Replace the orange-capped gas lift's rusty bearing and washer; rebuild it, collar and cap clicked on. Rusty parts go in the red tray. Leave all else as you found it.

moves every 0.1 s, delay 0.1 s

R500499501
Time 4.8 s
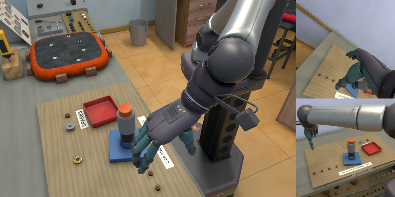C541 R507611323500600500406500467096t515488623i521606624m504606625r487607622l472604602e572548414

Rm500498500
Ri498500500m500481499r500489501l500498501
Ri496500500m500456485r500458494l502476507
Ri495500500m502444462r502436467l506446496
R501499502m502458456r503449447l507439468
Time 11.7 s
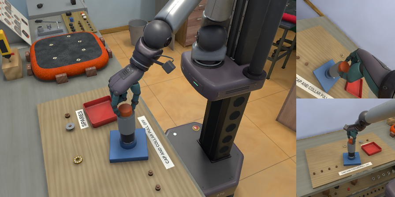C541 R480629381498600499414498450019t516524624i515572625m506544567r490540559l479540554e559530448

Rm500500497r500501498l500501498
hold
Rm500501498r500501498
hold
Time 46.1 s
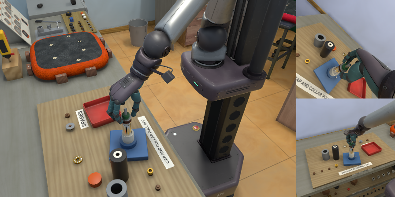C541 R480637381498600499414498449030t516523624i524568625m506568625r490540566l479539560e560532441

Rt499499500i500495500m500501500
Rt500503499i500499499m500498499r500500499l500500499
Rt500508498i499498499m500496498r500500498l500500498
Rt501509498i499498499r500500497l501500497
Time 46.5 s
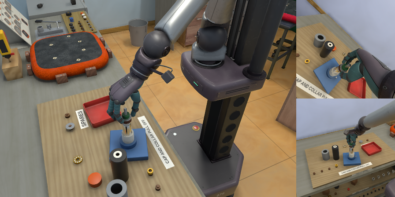C541 R480637381498600499414498449028t515524624i524566625m506568625r490540566l478539560e560532441

Rr500500497
Ri500496499r500500497l501501497
R501495501t500506499r500500497
R501489501i500497499r500500497l500500498
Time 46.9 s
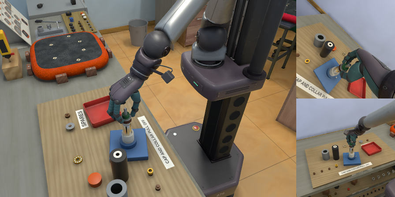C541 R480637381498600499414498449027t516525624i524567625m506567625r490540562l479540556e560532441

R501477501t500505499r500500497l500500498
R500465501r500501498
R502460499i499498500m500497499l500501499
R504465496
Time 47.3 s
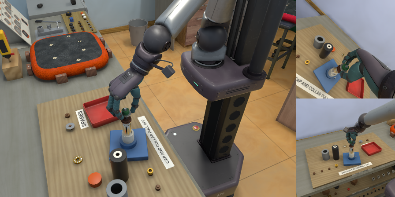C541 R480627380498600499414498449027t515524624i524566625m507567625r491541559l479540554e562530447

R509482489500499500500
R514502478500497500500t501505499
R521520467500495500500
R526532458500494500500
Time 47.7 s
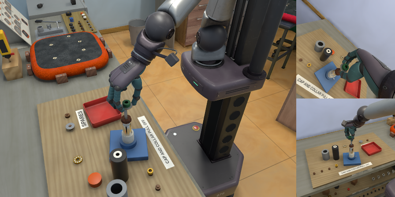C541 R483624376498600499415498447027t516524624i523567625m507567625r490541559l479541554e563531445

R530538453500493500500
R531540452500493500500t500505499
R532540452499492500500
R532540451499492500500t500506499i500497499
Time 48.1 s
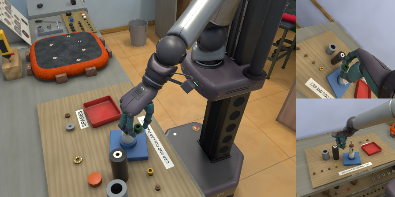C541 R493636360498600499419498441027t516524624i523567625m507567625r490541559l479541554e565537431

R530541454499493500500m499496499
R526544459499494500500t500507499r499501499l500500499
R520542470
R512536482
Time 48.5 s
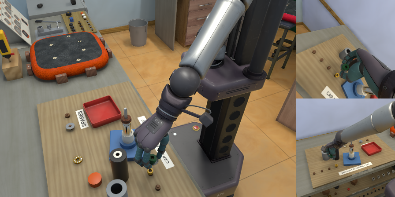C541 R502651344498600499424498435027t516524624i524566625m506567625r490542558l478541553e567545417

R506525493r500501499
R502513499t499504499m501497499
Rr500500501l500500501
Ri500498500
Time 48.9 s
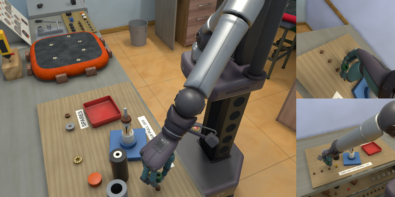C541 R505659341498600498425498434027t515524624i524566625m506567625r490543558l478541553e567549412

Rt500505499
hold
R501500501
R501506500
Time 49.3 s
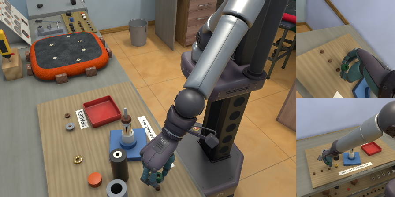C541 R505659341498600498425497434027t515524624i524566625m507567625r490542559l478541554e567549412

R501513500
R500520500
R500523500
R500521501
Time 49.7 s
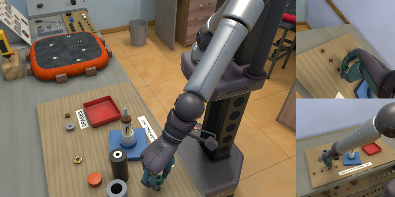C541 R505665341498600498425498434027t515524624i524566625m507567625r490542559l478541554e567552409

R500517501t501504500m499498500
R500510501t500501500i500499500m500499500
Rt500499500i500501500m500501500
R501501501t500497500i500503500m501503500
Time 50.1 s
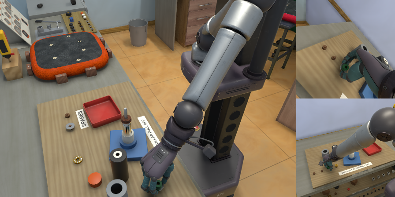C541 R505670341498600498425497434028t515523625i524566626m506567626r490542559l478541554e566555406

Rt500495500i500506500m500505500
Rt500492500i500510500m500509500r500500502l501499502
Rt500496500r500500503l501499504
Rr500501503
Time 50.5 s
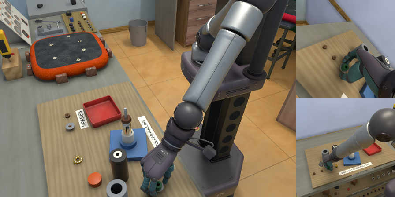C541 R505670341498600498425497434042t515517625i524574626m507574626r490542560l478540555e566555406

Rr500500502l500499504
Rr500500502l500500502
hold
R500495501l500500501
R500488501r500499501
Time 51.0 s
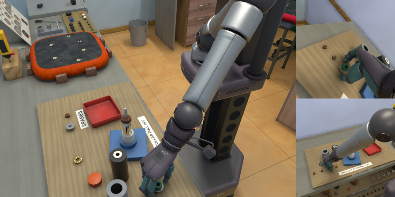C541 R505670341498600498425497434045t515517624i524577626m507577625r490542564l478539559e566555406

R500476502
R499463505r500499501l501500500
R493454513500501500500r500499501
R486450524500503500500
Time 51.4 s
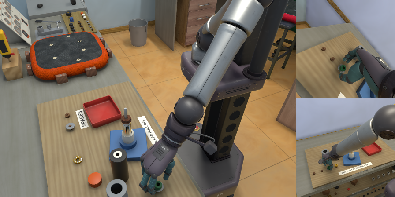C541 R504662341498600498425497434045t515517624i524577626m507577625r490541565l479539559e567549413

R480451534500505500500r500499501
R476452540500506500500
R475454543501506500500
R475455543501507500500
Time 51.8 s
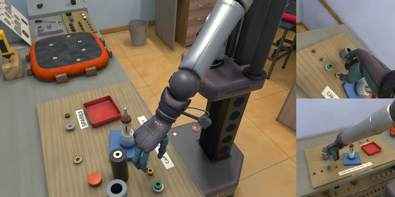C541 R498645352498600498421497438045t515517624i524577626m507577625r490540566l479539559e565539426

R475455543500507500500
R475455543500507500500
R475455543500506500500
R475457542501506500500
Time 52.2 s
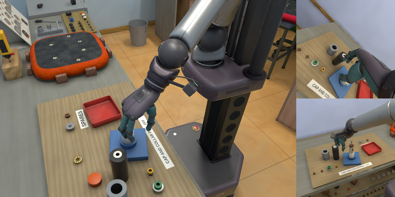C541 R489631366498600498417497445045t515517624i524577626m507577625r490540566l479539559e564532441

R478464538501505500500
R481476532
R486492524
R491506515500501500500
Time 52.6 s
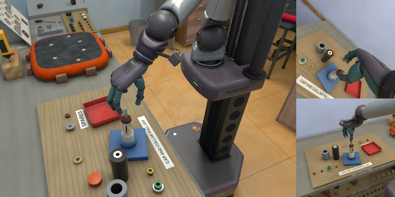C541 R482619378498600499414498449045t515517624i524577626m507577625r490540566l479539559e563529451

R496512508
hold
R500504502
hold
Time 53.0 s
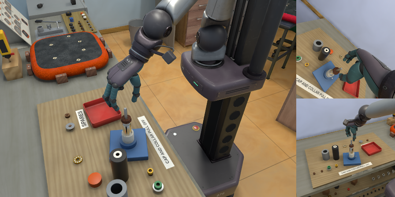C541 R480622381498600499414498449045t515517624i524577626m507577625r490540566l479539559e562530450

hold
hold
R501509501
R501519501
R500532501
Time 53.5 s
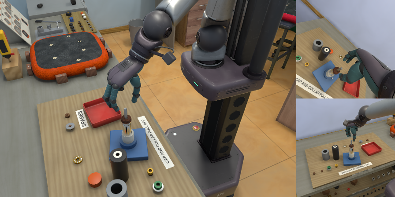C541 R480624381498600499414498449045t515517624i524577626m507577625r490540566l479539559e562530448

R500538501
R500537501
R501530501t500505500i500494500m500495500
R501519501
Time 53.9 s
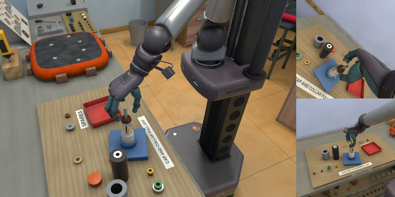C541 R480636380498600499414498449045t515517624i524577626m507577625r490540566l479539559e560532440

Rt500505500i500494500m500495500
R500503501t500505500i500494500m500494500
Rt500504500i500494500m500494500
Rt500504500i500494500m500494500
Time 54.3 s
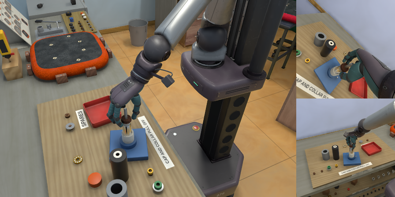C541 R480640381498600499414498449031t515523625i524569626m507570626r490540566l479539559e559533439

Rt500500499i500494500m500497500
Rt500503499i499498499
Rt500508499i499497499m499497499r500500499l500500499
Rt501512498i499496499m499495498r500500497l500500497
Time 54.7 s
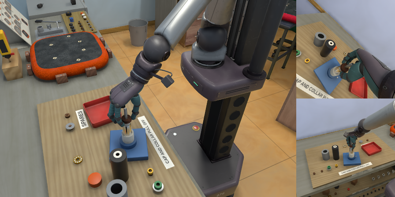C541 R480640380498600499414498449028t515523624i524565626m507567626r490540566l479539559e559533439

Rt501513497i499495498m499494497l501500497
Rt501513497i499493498m500493497r500500497
Rr500500497l501501498
R501495502t500510498i499494499m500494499l500500498
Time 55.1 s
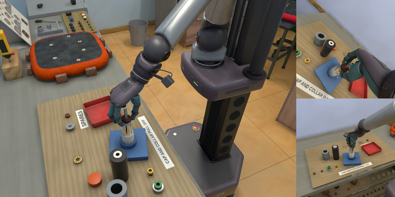C541 R480640380498600499414498449026t515525624i524565625m506567625r490540562l479539556e559533439

R501489501t500509498i499495499m500495499r500500497l500500498
R501478501t500508499r500500497l500500498
R500465501t500507499m500495498l500501498e511494518
R500457502i500495499r500501499
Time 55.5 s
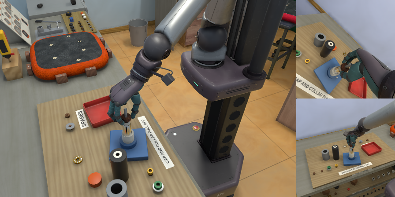C541 R480636380498600499414498449026t515525625i524566626m506567626r490540559l479540554e561532442

R500456503i500496499r500502499l500501499
R496467508t500507499m500496499l500501500
R491484516i499497499r500501500
R483504525500501500500
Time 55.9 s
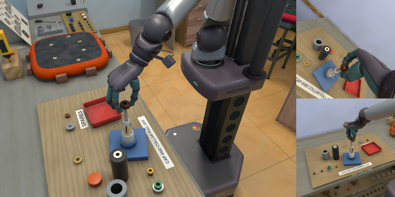C541 R480623382498600499414498449027t515524625i524565625m506567626r490542558l478541553e562530450

R477519535500502500500
R471528543500503500500m500497499r500500501l501499501
R469533548500503500500
R468533548500503500500
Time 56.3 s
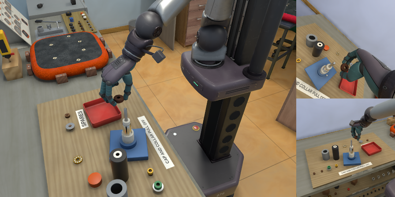C541 R472629393498600499413498451027t515524625i524565625m506567626r490542559l479541553e557530450

R470532546500503501500
R472530544500503501500
R473528542
R474527541500503500500
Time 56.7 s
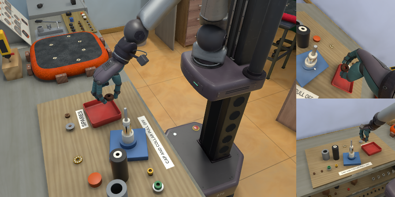C541 R461641409498600499411498454027t515524625i524565625m507567626r490542559l479540554e545531452

R475528539
R478532535
R482534529499501500500
R488532519
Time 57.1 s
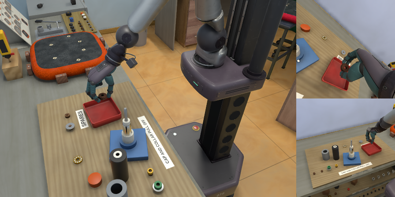C541 R454650420498600499410498456027t515524625i524565625m507567626r490542559l479540554e530534460

R494524510
hold
R501505501
R501501501
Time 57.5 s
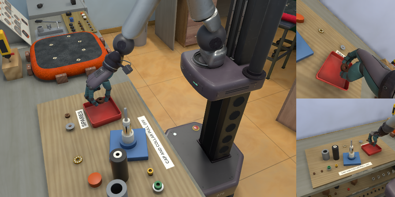C541 R451658423498600499410498456027t515524625i524565625m507567626r490542559l479540554e522537465

hold
hold
R501506501
R501513501
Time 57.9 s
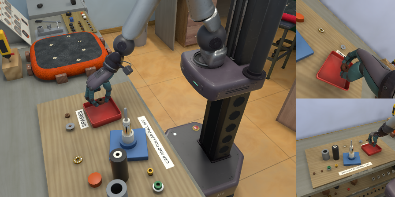C541 R452658423498600499410498456027t515524625i524565625m507567626r490542559l479540554e521537465

R501521501
R501525501e473515510
R501524501e475515510
R501519501t500505499i500498500e479513508
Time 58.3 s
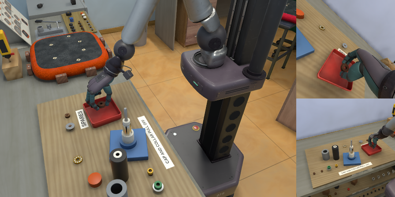C541 R452665423498600499410498456027t515524625i524565625m507567626r490542559l479540554e514541468

R501511501t500502500i500499500m500499500e487508504
R501506501t500499500i500501500m500501500e493504502
Rt500497500i500503500m500503500e497502501
Rt500495500i500505500m500505500
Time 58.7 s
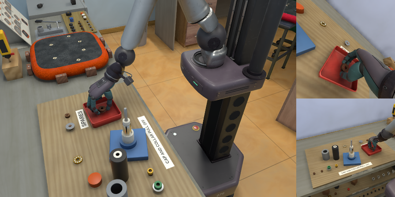C541 R452670423498600499410498456029t515523625i524566626m507568626r490542559l479540554e510543469

Rt500493500i500508500m500507500r500500502l500500502
Rm500505500l500499504
Rt500495499m500502499
Ri500501500r499500502l500499504
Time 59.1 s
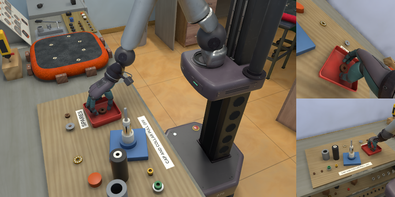C541 R452670423498600499410498456041t515518625i524574626m507575626r490542561l479540556e510543469

Rt501498499l500500502
Rr500500502l500500502
R501495500t501497500i500502500m500503500r500500502
R501487500t500499500r500500502
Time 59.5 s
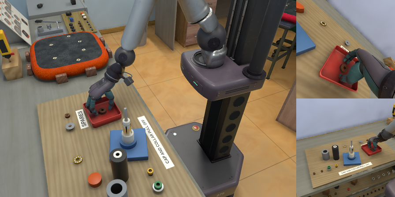C541 R452670423498600499410498456044t515516624i524575626m507575625r490541564l478539559e510543469

R499474500500501500500t500501501
R497461498r500499501
R488459492500503500500r500499501
R477466482500505500500
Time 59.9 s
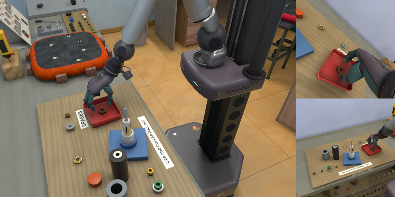C541 R451660423498600499409498458045t516516625i524576626m507577625r490541565l478539560e520537464

R464480472500507500500
R454493464500508501500
R449502461500508501500
R450507462500507501500
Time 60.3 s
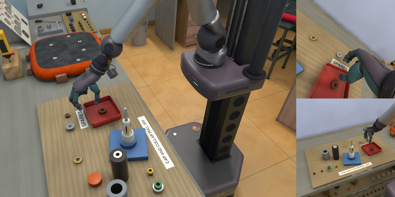C541 R437655412498600499406498465045t516516625i524576626m507577625r490540566l478539560e522541443

R458510468500505501500
R472514479500503501500
R485514489
R494510497
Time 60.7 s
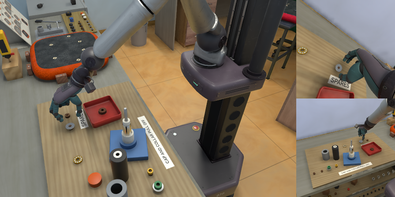C541 R425660403498600499405498470045t516517625i524576626m507577625r490540566l478539560e517550430

hold
hold
hold
R500509501
R499518501
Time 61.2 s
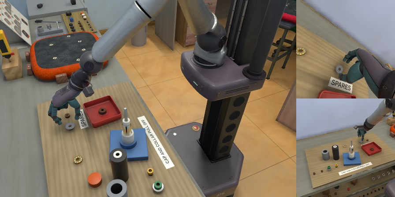C541 R425661403497600499405497470045t516517625i524576626m507577625r490540566l478539560e515551430

R499524501
R500523501t499505500i500494500m500495500
R500516501
R501509501500500500500t500505500i500494500m500495500
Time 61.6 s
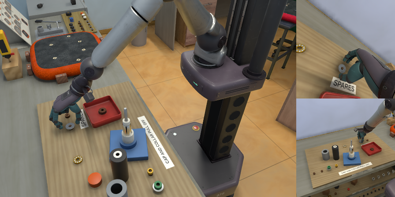C541 R424668403498600499405497470040t515519625i524574626m507575625r490540566l478539560e510555431

Rt500505500i500494500m500495500
Rt500505500i500494500m500495500
Rt500505500i500494500m500495500
Rt500501499i500498499m500495500
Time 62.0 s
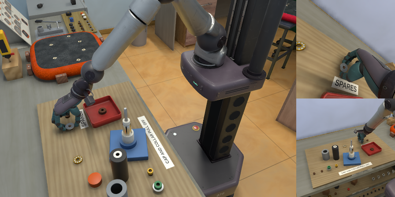C541 R424670403497600499405497470029t515524625i524567626m507569625r490540566l478539560e510555431

Rm500498500
Rt501507498i499496499
Rt501513498i499494499m500498499r500500498l501500498
Rt501512498r500500497
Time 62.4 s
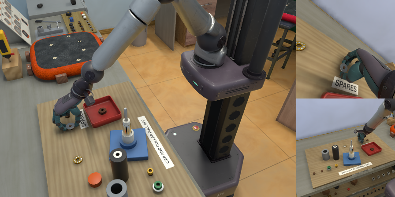C541 R424670403498600499405497470028t515524624i524566625m507567626r490540566l478539560e510555431

Rl501500497
Rt501509498m499496498r500500497
R501497501r500500497l501500497
R501491501t501508499
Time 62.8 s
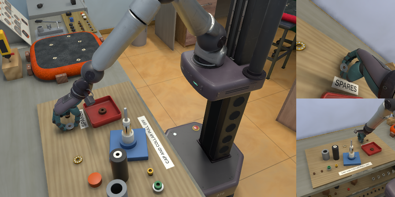C541 R424670403498600499405497470026t515525624i524566626m506567625r490540562l479539557e510555431

R503482500m500497499r500500497l500500498
R507472499t501507499r500501498l500501498e522489492
R516464495500499500500i499495499m501498500
R529459490500497500500
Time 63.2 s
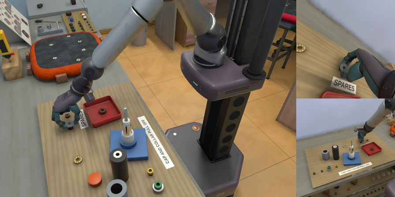C541 R425664402498600499405497470026t514525625i524566626m506567625r490541559l479540554e516552429

R540457485500495500500r500501499l500501499
R546458484500494500500l500501500
R548459483500493500500
R549459483500493500500t501509499m499497499
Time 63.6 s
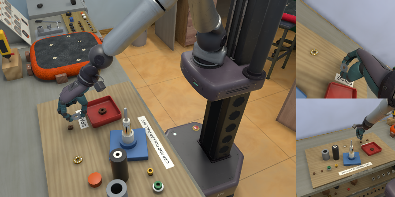C541 R440648396497600499407497464027t514525625i524566626m507567625r490542558l479541553e532543429

R549459483500493499500t501509498l500500499
R549459483500493499500
R549459483500493499500
R549459483500494500500
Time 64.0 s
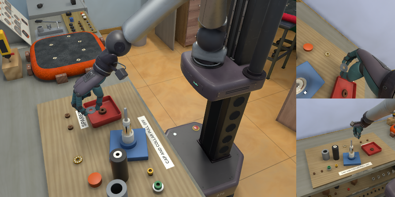C541 R454637391498600498410497457026t514525625i524566626m506567625r490542558l478541552e550536434

R549459482500494500500e546488520
R548460483501494500500
R545463483
R539469486500497499500
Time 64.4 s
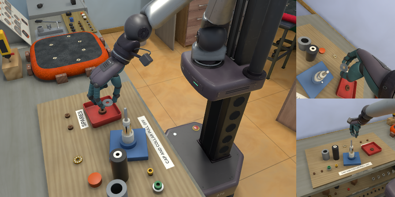C541 R470623385497600499413497451026t514525624i524566626m506567625r490542558l478541552e564532441

R530481490
R519495494
R510504497
hold
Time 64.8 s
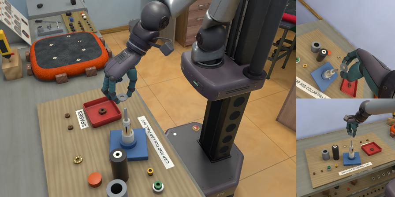C541 R480618381498600498414498450026t514525624i524566626m506567625r490542558l478541552e569531445

R502502500
hold
hold
hold
R500506501
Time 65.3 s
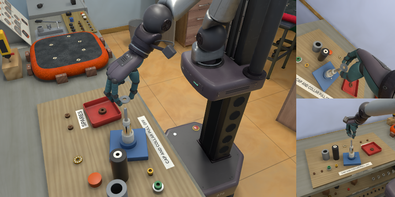C541 R480618381498600498414498450026t514525624i524566626m506567625r490542558l478541552e569531445

R500513501
R500520501
R500522501
R501518501
